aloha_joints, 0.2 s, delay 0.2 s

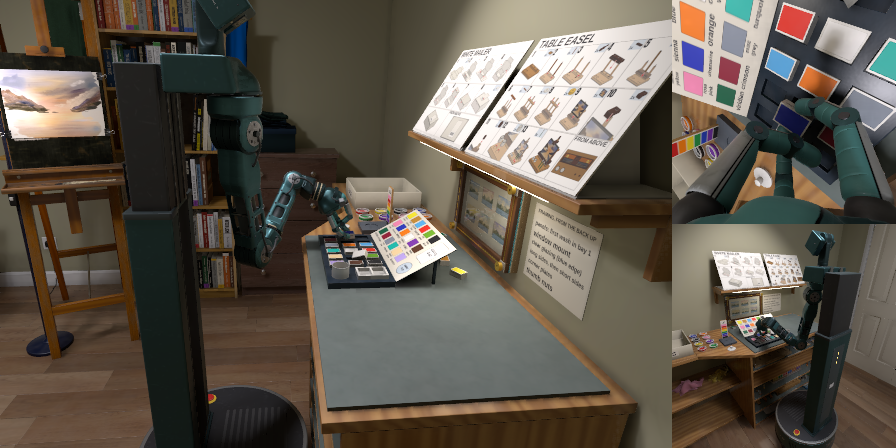R joints -57 3 131 -60 -84 -135, 410 206 890, 55 -3 -83, -82 15 -55, 34, tips 0 30 107, 20 12 153, -20 12 154. Torso joints 595. Base. Camera 196 -1091 1361, 12 94 -32, 99 -12 3
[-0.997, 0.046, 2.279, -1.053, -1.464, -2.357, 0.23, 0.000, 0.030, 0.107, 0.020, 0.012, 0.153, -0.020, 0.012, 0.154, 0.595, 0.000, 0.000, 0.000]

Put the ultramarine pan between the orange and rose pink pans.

[-0.996, 0.013, 2.248, -1.054, -1.427, -2.303, 0.13, 0.000, 0.030, 0.107, 0.010, 0.006, 0.149, -0.011, 0.007, 0.150, 0.595, 0.000, 0.000, 0.000]
